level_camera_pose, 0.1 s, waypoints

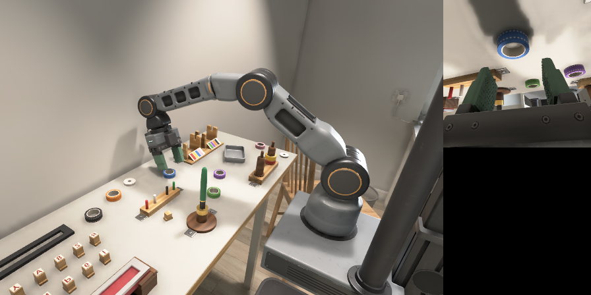R -132 440 768, 33 91 -26, 61 0 79, 62. Base. Camera 494, 3 44 90, 100 -7 0
R467610442533591474561500579062 B500500500

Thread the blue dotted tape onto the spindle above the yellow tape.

R466619442533591474561500579062
